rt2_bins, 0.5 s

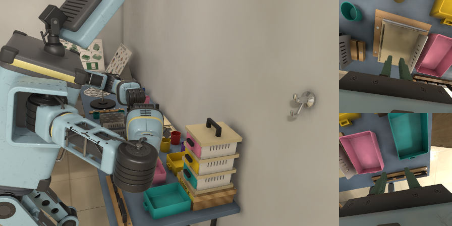R 346 -231 143, -1 0 -100, 0 -100 0, 48. L 387 41 102, -1 0 -100, -1 -100 0, 20. Base. Camera 97 -1061 738, 35 85 -40, 93 -36 6

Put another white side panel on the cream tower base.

0 128 128 128 128 128 128 142 116 219 125 129 128 128 209 128 128 128
